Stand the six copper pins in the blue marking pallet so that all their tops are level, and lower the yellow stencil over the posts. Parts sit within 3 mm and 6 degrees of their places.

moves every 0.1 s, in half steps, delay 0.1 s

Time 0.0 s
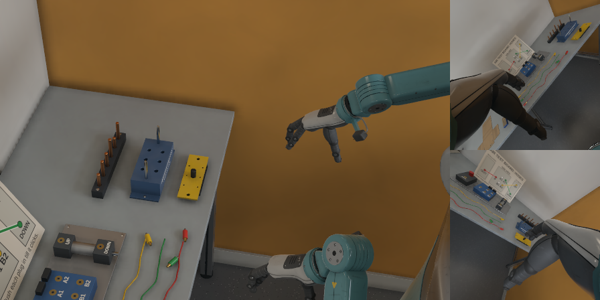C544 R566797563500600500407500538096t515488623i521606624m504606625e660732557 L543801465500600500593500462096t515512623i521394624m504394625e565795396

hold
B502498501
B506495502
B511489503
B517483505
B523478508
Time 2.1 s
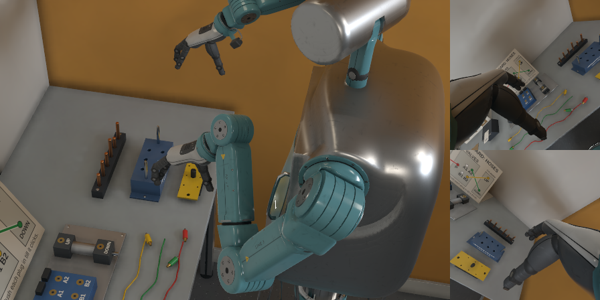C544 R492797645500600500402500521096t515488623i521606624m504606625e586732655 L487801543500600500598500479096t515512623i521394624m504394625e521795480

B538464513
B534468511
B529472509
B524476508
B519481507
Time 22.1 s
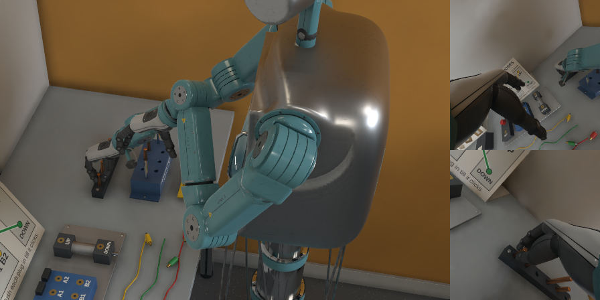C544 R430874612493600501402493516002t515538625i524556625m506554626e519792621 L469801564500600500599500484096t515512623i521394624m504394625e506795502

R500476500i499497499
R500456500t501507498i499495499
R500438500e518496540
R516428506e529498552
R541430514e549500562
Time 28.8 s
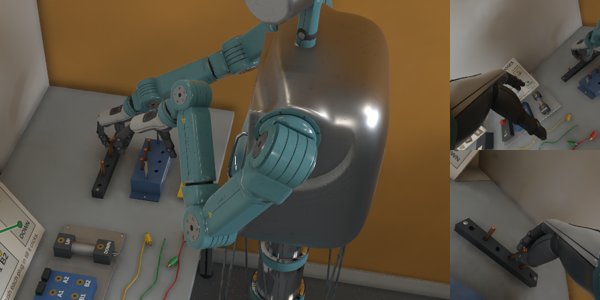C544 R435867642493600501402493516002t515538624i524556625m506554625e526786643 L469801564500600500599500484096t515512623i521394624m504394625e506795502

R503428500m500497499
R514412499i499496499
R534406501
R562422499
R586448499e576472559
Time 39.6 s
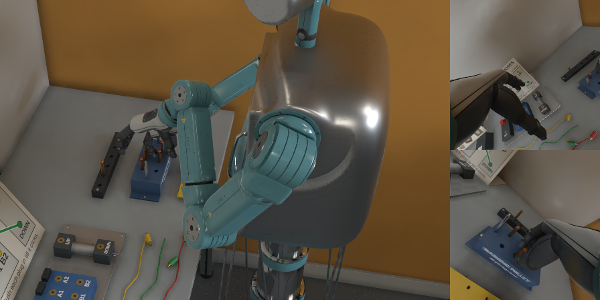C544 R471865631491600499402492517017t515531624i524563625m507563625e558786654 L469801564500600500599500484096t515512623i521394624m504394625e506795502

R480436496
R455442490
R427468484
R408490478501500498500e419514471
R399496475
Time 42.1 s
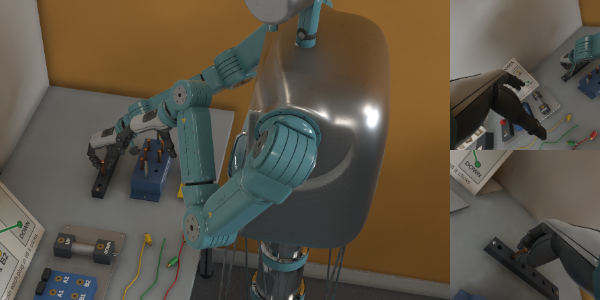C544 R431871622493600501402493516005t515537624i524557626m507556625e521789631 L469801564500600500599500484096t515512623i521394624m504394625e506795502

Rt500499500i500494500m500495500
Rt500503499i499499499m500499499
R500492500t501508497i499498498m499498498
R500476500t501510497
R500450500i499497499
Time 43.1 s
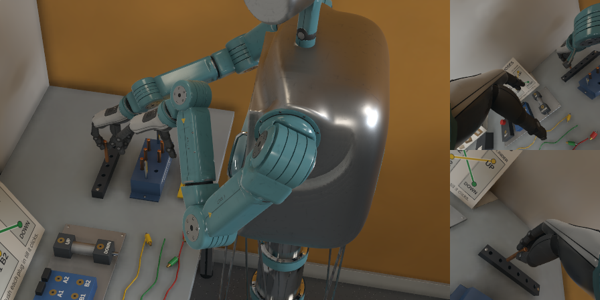C544 R438848622493600501402493517001t515538624i524555625m506553625e531786647 L469801564500600500599500484096t515512623i521394624m504394625e506795502

R602472499
R609490497e582486546
R606508497e578486536
R595530498e569492521
R568546498
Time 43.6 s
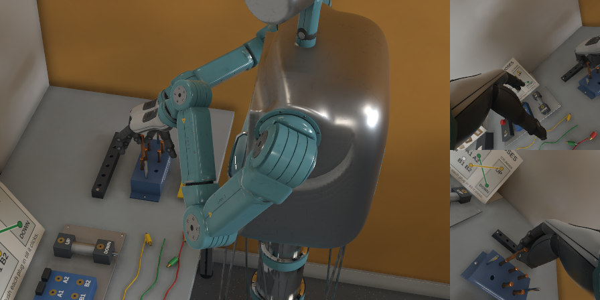C544 R465846621493600501402493517001t515538624i524555625m506553625e552783656 L469801564500600500599500484096t515512623i521394624m504394625e506795502

R534556498
R508550499
R500532500
R500514500
hold
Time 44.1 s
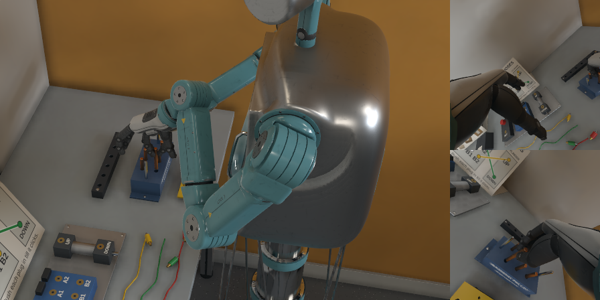C544 R469856621493600501402493517001t515538624i524555625m506553625e555786654 L469801564500600500599500484096t515512623i521394624m504394625e506795502

hold
hold
R498504499502500501500
R498508499
R500512500502500501500
R499514502
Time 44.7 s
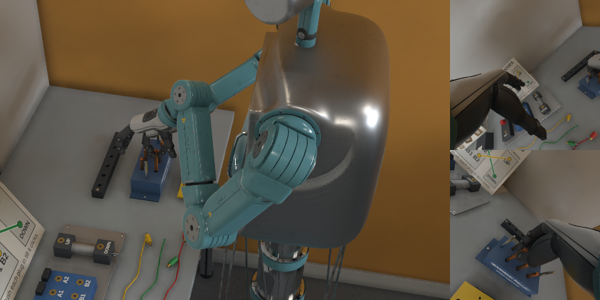C544 R469858621493600502402493516001t515538624i524555625m506553625e555787652 L469801564500600500599500484096t515512623i521394624m504394625e506795502

R500528500
R500538500
R500540500
R500532500t500505499i499497499m500499499
R500520500t500502500i500499500m500499500
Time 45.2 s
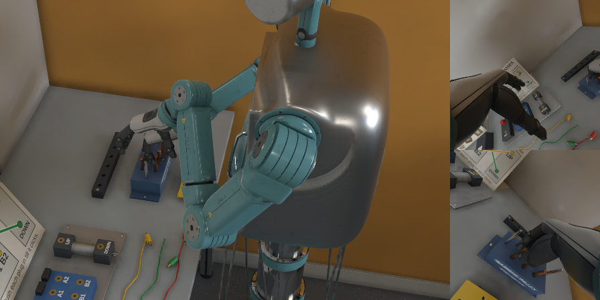C544 R469866621493600502402492516001t515538624i524555625m506553625e555790648 L469801564500600500599500484096t515512623i521394624m504394625e506795502

R500508500t500499500i500501500m500501500
Rt500499500i500501500m500501500
Rt500498500i500502500m500502500
Rt500497500i500503500m500503500
Rt500495500i500506500m500508500
Rm500508500
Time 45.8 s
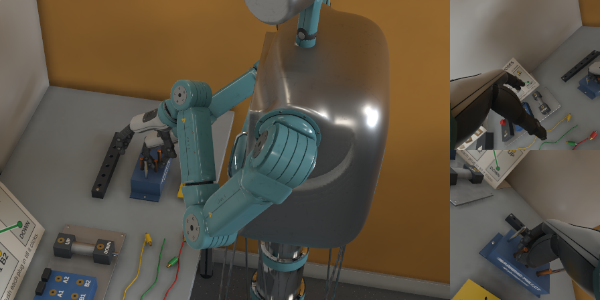C544 R469868621493600502402492516007t515535624i524558625m506556625e555790648 L469801564500600500599500484096t515512623i521394624m504394625e506795502

Rm500505500
hold
R500492500t500496500i500504500m500504500
R500474500
R509454502t500496500e506480529
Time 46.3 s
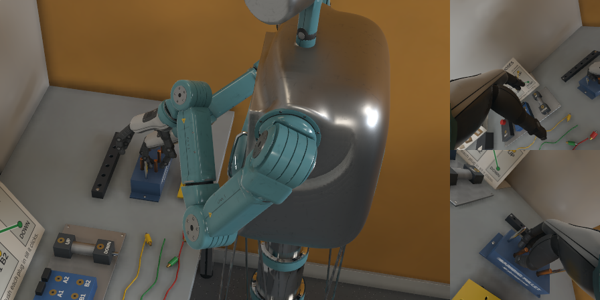C544 R469866621493600502402492516020t515530624i524565625m506565625e555790649 L469801564500600500599500484096t515512623i521394624m504394625e506795502

R523436507
R549442511
R578468518
R593500521498500499500
R595522522
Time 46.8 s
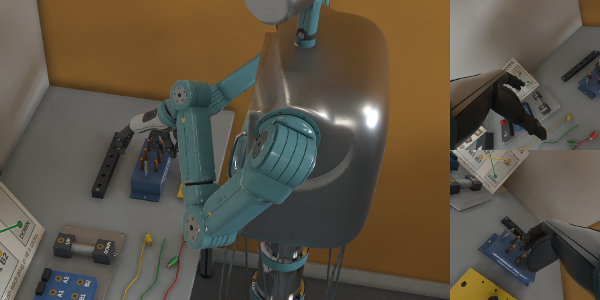C544 R481855623492600502402492516024t515527624i524566625m506566625e567781659 L469801564500600500599500484096t515512623i521394624m504394625e506795502

R575538518
R546550511e525500493
R522548506
R507534501498500499500
R503518500
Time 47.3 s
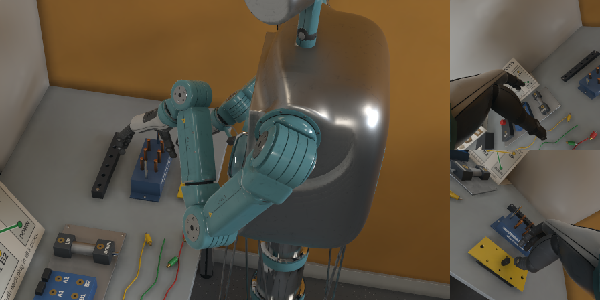C544 R495865627493600501402493516024t515527624i524566625m506566625e574780657 L469801564500600500599500484096t515512623i521394624m504394625e506795502

hold
hold
hold
R500518500
R500536500
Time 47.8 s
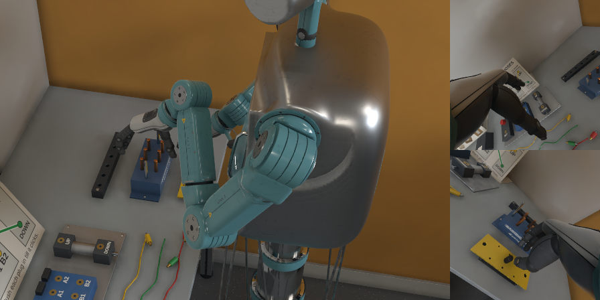C544 R495867627493600501402493516024t515527624i524566625m506566625e573781656 L469801564500600500599500484096t515512623i521394624m504394625e506795502

R500554500
R500562500t500502500i500497500m500498500
R498552499t500505500i500495500m500496500
R500532500i500495500
Rt500504500i500494500m500496500
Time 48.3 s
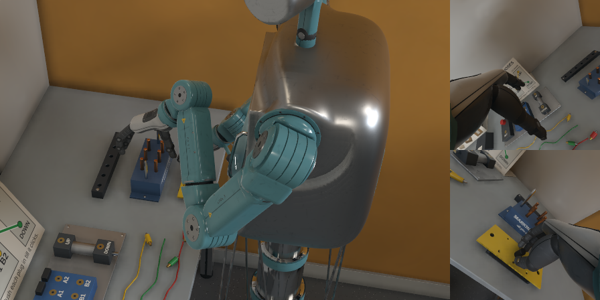C544 R495880627493600501402493516017t515531624i524562626m506563625e572788649 L469801564500600500599500484096t515512623i521394624m504394625e506795502

R500504500t500504500i500494500m500496500
Ri500494499m500496500
Rt500504500i499500499m500496500
Rt501500500i499499500m500501500
Rt501506498i499496499m500499499
Rt501510497i499493498m500496498
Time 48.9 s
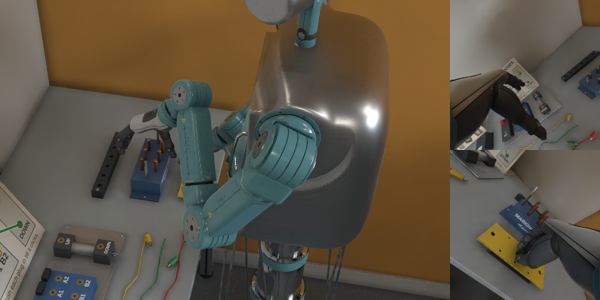C544 R495881626493600501402493516011t515533625i524558626m506560625e572788648 L469801564500600500599500484096t515512623i521394624m504394625e506795502

R500492500t501510497i499493498
R500476500t501510497m500495498
R500450500
R500420500t501511497i498493498e505458549
R496400502t501513496m499495498e500448558
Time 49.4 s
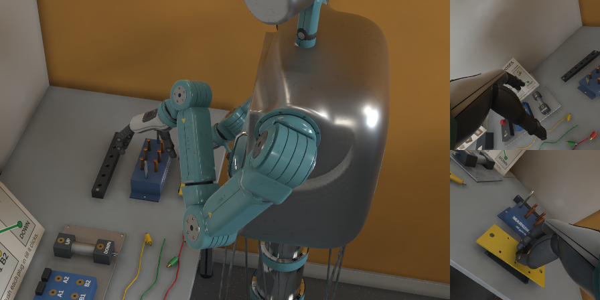C544 R495873627493600501402493517008t515535624i524557626m507559625e574783654 L469801564500600500599500484096t515512623i521394624m504394625e506795502

R490392502t502514495i498492497m499494497e494444556
R469400505t502515495e480454544
R440418508i498491497m500493497e458474530
R412446513e441498512
R395474517e432516496
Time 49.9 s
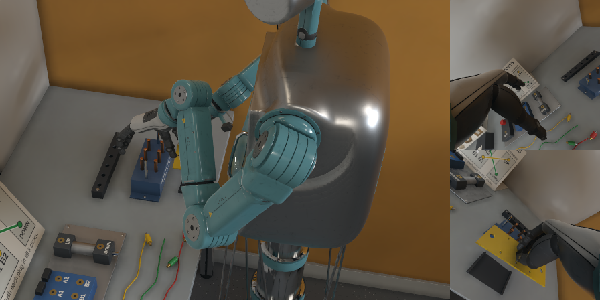C544 R486849628493600501402493517007t514535624i524556626m506558624e566774664 L469801564500600500599500484096t515512623i521394624m504394625e506795502

R400494517e434524485
R420506512e444524482
R447512506e462518485
R473512503
R493510502
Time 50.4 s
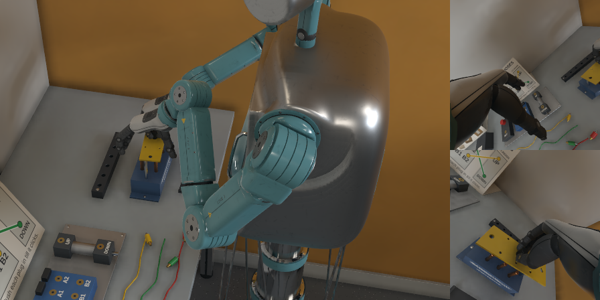C544 R466849631494600501402494516007t514535624i524556626m506558625e554779661 L469801564500600500599500484096t515512623i521394624m504394625e506795502

hold
hold
hold
R500498500496508502500
R500500500493514505500
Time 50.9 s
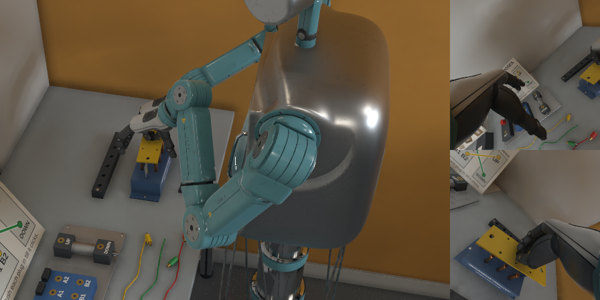C544 R466850632493600501402493517007t514535624i524556626m506558625e554780660 L469801564500600500599500484096t515512623i521394624m504394625e506795502

R500506500493510505500
R500512500496504502500
R500514500
R500514500
R500514500
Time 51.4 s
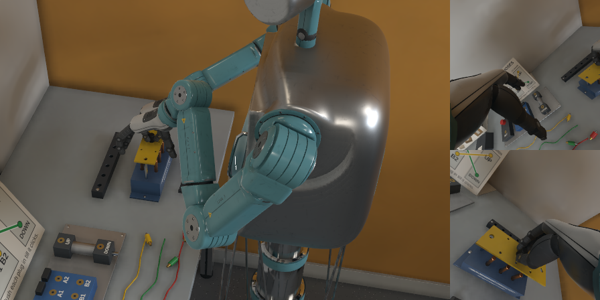C544 R465853631491600497403492524007t514535624i524556626m506558625e555782658 L469801564500600500599500484096t515512623i521394624m504394625e506795502

R500518500
R501522498
R501524498
R500518500
R500512503
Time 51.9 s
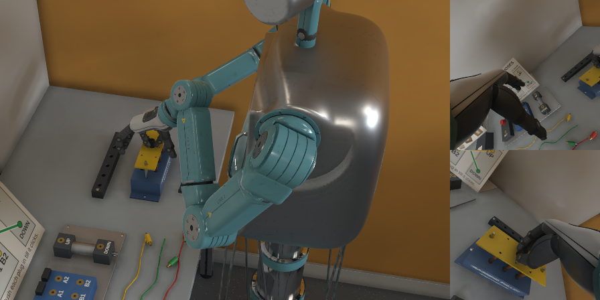C544 R465858631491600497403492523007t514535624i524556626m506558625e555784656 L469801564500600500599500484096t515512623i521394624m504394625e506795502

R500506500
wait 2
Rt501507498i499496498m500497499
Rt500499500i500499500m500499500
Ri500501500m500501500
Rt500499500i500502500m500502500
Rt500499500i500502500m500503500
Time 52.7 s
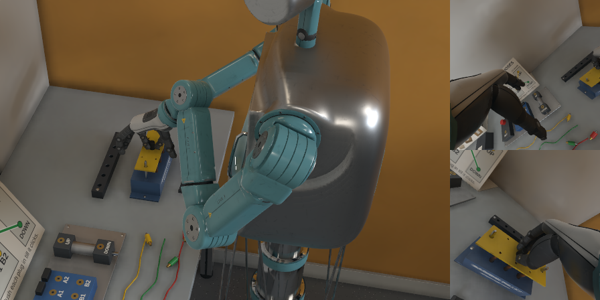C544 R465859631491600497403492523010t514533624i524557626m506559625e555785655 L469801564500600500599500484096t515512623i521394624m504394625e506795502

Rt500497500i500503500m500503500
Rt501493500i500510499m500507500
Rt501495500i500508499
Ri500505500m500503500
hold
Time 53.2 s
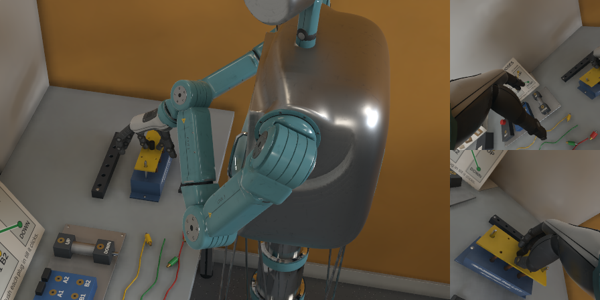C544 R466859631491600497403492523024t515528624i524566625m506567625e555785655 L469801564500600500599500484096t515512623i521394624m504394625e506795502

R500490500t500494500i500505500m500504500
R500472500t500492500i500507500m500507500
R503448503
R509424508
R524412518e519442551
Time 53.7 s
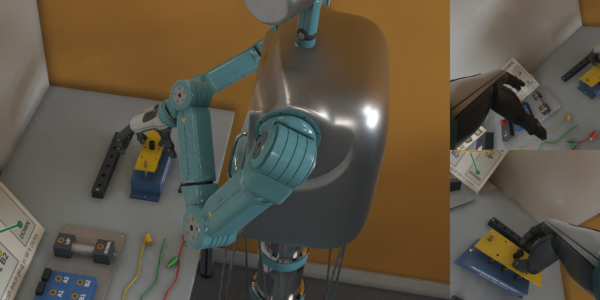C544 R466851632491600497403492523038t515521624i524573626m506573625e556780660 L469801564500600500599500484096t515512623i521394624m504394625e506795502

R540414533e530424560
R548426537e533418556
R545442534e529422546
R534458525
R521476516
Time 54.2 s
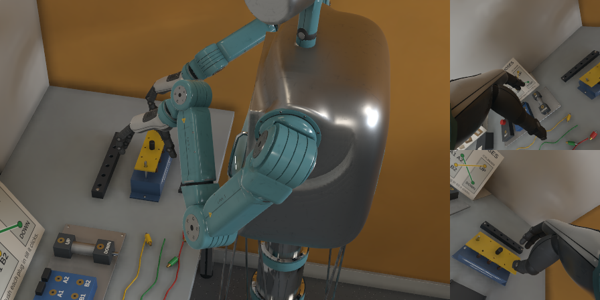C544 R476832639491600497403492523039t515520624i524574626m506574625e564761673 L469801564500600500599500484096t515512623i521394624m504394625e506795502

R509488508
hold
hold
hold
hold
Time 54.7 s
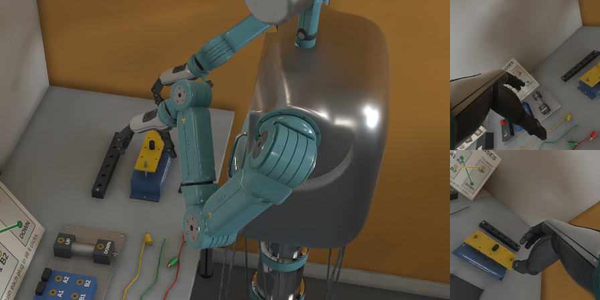C544 R478830641491600497403492523039t515520624i524574626m506574625e564758674 L469801564500600500599500484096t515512623i521394624m504394625e506795502

hold
hold
hold
hold
hold
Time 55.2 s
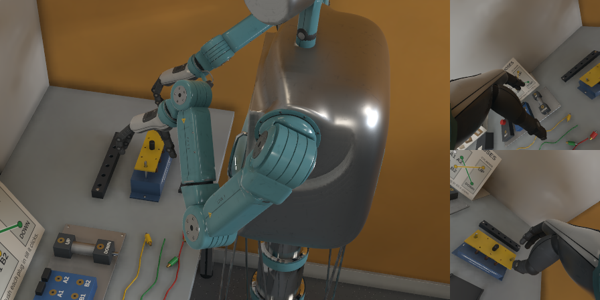C544 R478830641491600497403492523039t515520624i524574626m506574625e564758674 L469801564500600500599500484096t515512623i521394624m504394625e506795502

done
